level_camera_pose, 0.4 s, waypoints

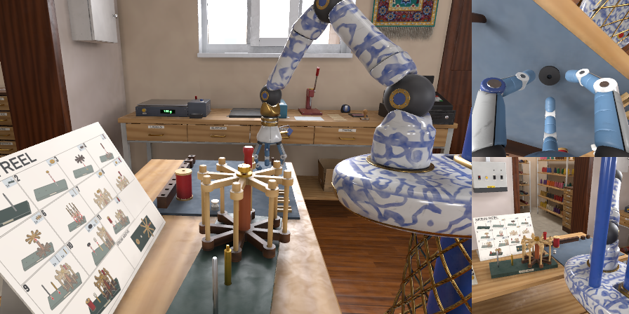R 117 360 1121, 0 100 1, 0 1 -100, 53, tips 0 -34 147, 30 17 147, -30 17 147. Base. Camera 405, 0 28 96, 100 0 0
R529590530500600501500501400053t500500500i500500500m500500500 B500500500

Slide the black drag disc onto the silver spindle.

R529596531499600501500501400053t500501500
